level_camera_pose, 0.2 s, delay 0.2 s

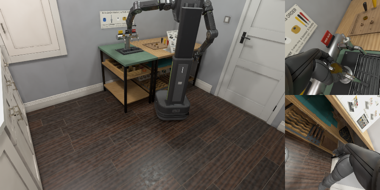R 759 792 2094, 19 98 -5, -23 10 97, 81, tips 13 -10 103, 18 89 104, 3 90 105, -10 90 102, -24 88 86. L -132 525 2277, 0 100 -1, 1 -1 -100, 27, tips 20 -20 104, 19 -60 105, 5 -59 105, -9 -36 47, -18 -35 43. Base. Camera 1515, 3 55 84, 100 -5 0
R690698774519598495477510597081t500500500i500500500m500500500r500500500l500500500 L467631819500600499501499400027t500500500i500500500m500500500r500500500l500500500 B500500500

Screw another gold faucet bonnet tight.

R689698774519598495477510597081 L467631820501600500467500406000t485478493i500514496m501514494l501501500
